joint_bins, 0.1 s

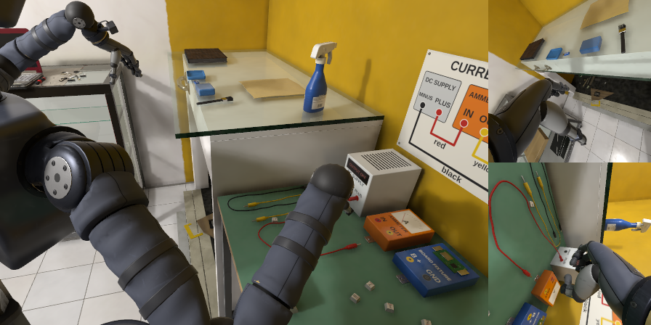R joints -26 56 51 110 75 -63 -69, 438 -583 162, 48 -50 -72, 71 70 -1, 11, tips 17 29 106, 18 65 108, 6 43 74, -10 40 66, -21 40 59. L joints 100 49 -67 108 74 -97 54, 538 206 338, 0 0 -100, -100 0 0, 96, tips 15 12 123, 21 -106 124, 4 -106 125, -13 -107 122, -28 -104 102. Torso joints 703. Camera -150 -615 599, 76 39 -52, 47 -88 2

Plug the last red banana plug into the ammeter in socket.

127 128 130 128 130 126 127 28 128 128 128 128 128 128 128 128 128 128 128 128 128 128 128 128 128 128 128 128 128 128 255 128 128 128 128 128 128 128 128 128 128 128 128 128 128 128 128
